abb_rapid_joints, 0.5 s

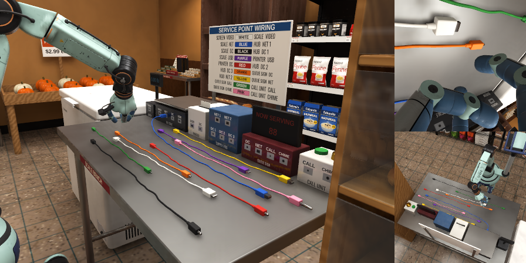R joints 7 -2 110 45 61 -107, 446 103 874, 15 58 -80, 18 78 60, 38, tips 0 28 103, 23 13 146, -23 13 146. Torso joints 30. Base. Camera 40 -943 1153, 56 78 -28, 81 -59 1
MoveAbsJ [6.6,-1.9,110.3,44.6,60.7,-107.0], vmax, fine, tool0;
g_MoveTo 38.1;
Set_thumb [0.0,28.2,102.6];
Set_index [23.0,13.0,146.4];
Set_middle [-23.0,13.2,146.2];
Set_torso [30.4];
Set_base [0.0,0.0,0.0];

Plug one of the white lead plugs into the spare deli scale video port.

MoveAbsJ [8.3,2.8,108.8,40.7,68.2,-121.3], vmax, fine, tool0;
g_MoveTo 38.3;
Set_thumb [0.0,28.0,102.0];
Set_index [23.6,13.0,146.6];
Set_middle [-22.9,13.2,146.3];
Set_base [0.2,0.0,0.0];
